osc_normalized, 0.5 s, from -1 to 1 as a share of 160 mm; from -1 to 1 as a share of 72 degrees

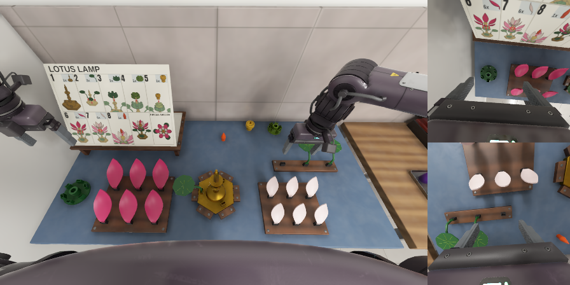R 450 -301 127, 0 1 -100, 3 100 1, 88. L 416 473 232, 0 0 -100, 0 -100 0, 110. Base. Head 0 54. Camera 127 0 628, 58 0 -81, 0 -100 0

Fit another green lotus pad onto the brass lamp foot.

[0.392, -0.456, -0.231, -0.003, 0.008, -0.370, -0.60, 0.002, -0.002, 0.000, 0.000, 0.000, 0.000, -1.00, 0.000, 0.000, 0.000, 0.000, 0.000]
